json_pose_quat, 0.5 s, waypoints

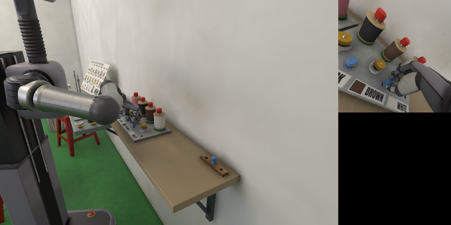R 382 83 50, 0 2 -100, 98 18 0, 10, tips 12 27 105, 20 50 106, 4 51 105, -9 36 47. Base. Camera 491 -835 462, 7 92 -38, 100 -7 -1
{"arm": {"position": [0.382, 0.083, 0.050], "rotation": [0.007, -0.642, -0.767, -0.005], "gripper": 0.010, "thumb": [0.012, 0.027, 0.105], "index": [0.020, 0.050, 0.106], "middle": [0.004, 0.051, 0.105], "ring": [-0.009, 0.036, 0.047]}, "base": [0.000, 0.000, 0.000]}

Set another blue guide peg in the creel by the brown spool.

{"arm": {"position": [0.382, 0.083, 0.038], "rotation": [0.008, -0.642, -0.767, -0.005], "gripper": 0.000, "thumb": [0.014, 0.042, 0.100], "index": [0.018, 0.041, 0.103], "middle": [0.005, 0.045, 0.103], "ring": [-0.009, 0.037, 0.047]}}
